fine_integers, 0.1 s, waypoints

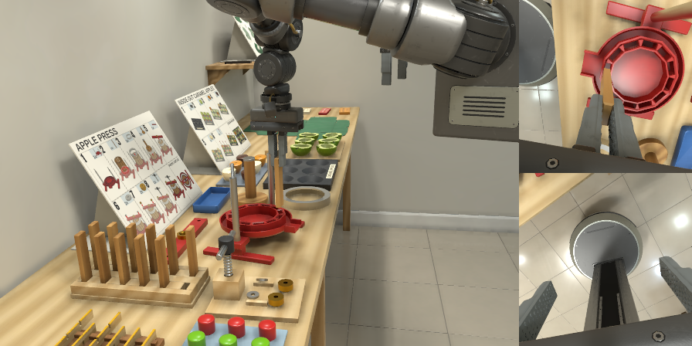R 281 -60 365, 0 0 -100, 0 -100 0, 110. L 465 193 203, 0 0 -100, 99 14 0, 9. Base. Camera -88 1142 511, 51 -81 -29, -85 -52 -5
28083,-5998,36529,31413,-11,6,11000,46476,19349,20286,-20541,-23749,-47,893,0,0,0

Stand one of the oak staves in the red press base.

28090,-6015,36514,31415,-12,3,11000,46797,19514,16280,-20534,-23745,-48,0,2,1,-1
